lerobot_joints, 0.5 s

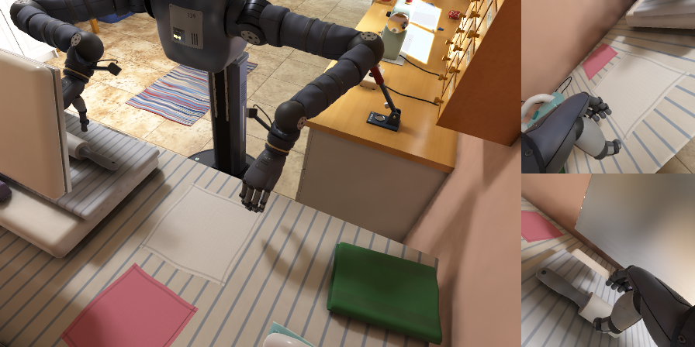R joints 87 30 -87 111 38 -84 82, 582 -52 168, 24 1 -97, 97 1 24, 65, tips 15 6 125, 21 86 126, 4 87 126, -12 87 122, -27 87 110. L joints -34 92 24 109 82 -48 10, 474 436 84, -7 2 -100, -98 21 7, 51, tips 15 -14 124, 21 -79 126, 4 -80 126, -12 -80 122, -27 -82 109. Torso joints 653. Camera 956 652 723, -63 -27 -73, -44 90 4
{"right_j1.pos": 87.2, "right_j2.pos": 29.9, "right_j3.pos": -86.9, "right_j4.pos": 110.9, "right_j5.pos": 38.4, "right_j6.pos": -84.0, "right_j7.pos": 82.1, "right_grip.pos": 68, "right_thumb_x.pos": 15.0, "right_thumb_y.pos": 6.1, "right_thumb_z.pos": 124.6, "right_index_x.pos": 21.0, "right_index_y.pos": 86.1, "right_index_z.pos": 125.5, "right_middle_x.pos": 3.8, "right_middle_y.pos": 86.6, "right_middle_z.pos": 125.6, "right_ring_x.pos": -12.3, "right_ring_y.pos": 86.7, "right_ring_z.pos": 121.6, "right_little_x.pos": -27.1, "right_little_y.pos": 86.9, "right_little_z.pos": 109.8, "left_j1.pos": -33.8, "left_j2.pos": 91.7, "left_j3.pos": 24.1, "left_j4.pos": 108.8, "left_j5.pos": 82.4, "left_j6.pos": -47.8, "left_j7.pos": 10.3, "left_grip.pos": 53, "left_thumb_x.pos": 15.0, "left_thumb_y.pos": -14.0, "left_thumb_z.pos": 124.1, "left_index_x.pos": 21.0, "left_index_y.pos": -79.3, "left_index_z.pos": 125.7, "left_middle_x.pos": 4.1, "left_middle_y.pos": -79.8, "left_middle_z.pos": 125.5, "left_ring_x.pos": -12.4, "left_ring_y.pos": -80.1, "left_ring_z.pos": 121.6, "left_little_x.pos": -27.2, "left_little_y.pos": -81.9, "left_little_z.pos": 109.0, "t1.pos": 653.3}

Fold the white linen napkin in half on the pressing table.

{"right_j1.pos": 89.6, "right_j2.pos": 15.2, "right_j3.pos": -85.1, "right_j4.pos": 104.8, "right_j5.pos": 47.1, "right_j6.pos": -87.6, "right_j7.pos": 80.4, "right_grip.pos": 50, "right_thumb_x.pos": 15.5, "right_thumb_y.pos": 22.8, "right_thumb_z.pos": 123.7, "right_index_x.pos": 21.0, "right_index_y.pos": 77.7, "right_index_z.pos": 125.0, "right_middle_x.pos": 3.8, "right_middle_y.pos": 79.7, "right_middle_z.pos": 125.6, "right_ring_x.pos": -12.3, "right_ring_y.pos": 80.2, "right_ring_z.pos": 121.6, "right_little_x.pos": -27.3, "right_little_y.pos": 81.5, "right_little_z.pos": 108.9, "left_j1.pos": -34.0, "left_j2.pos": 91.7, "left_j3.pos": 23.9, "left_j4.pos": 108.8, "left_j5.pos": 82.3, "left_j6.pos": -47.5, "left_j7.pos": 10.4, "left_grip.pos": 53, "left_thumb_x.pos": 15.1, "left_thumb_y.pos": -13.9, "left_thumb_z.pos": 124.0, "left_index_x.pos": 20.9, "left_index_y.pos": -79.0, "left_index_z.pos": 125.8, "left_middle_x.pos": 4.1, "left_middle_y.pos": -79.7, "left_middle_z.pos": 125.6, "left_ring_x.pos": -12.5, "left_ring_y.pos": -80.3, "left_ring_z.pos": 121.6, "left_little_x.pos": -27.2, "left_little_y.pos": -81.9, "left_little_z.pos": 109.0, "t1.pos": 655.1}
